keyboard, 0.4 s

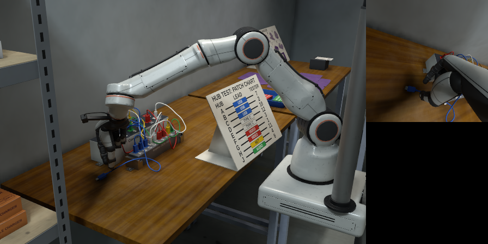R -253 626 1258, 4 100 -5, -43 6 90, 11, tips 21 43 177, 27 89 178, 5 62 106, -14 57 93, -30 55 85. Base. Camera 1560, 0 36 93, 100 -1 0

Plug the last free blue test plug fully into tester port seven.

> a5 f5 s3 e1 j1 middle -2 -1 0
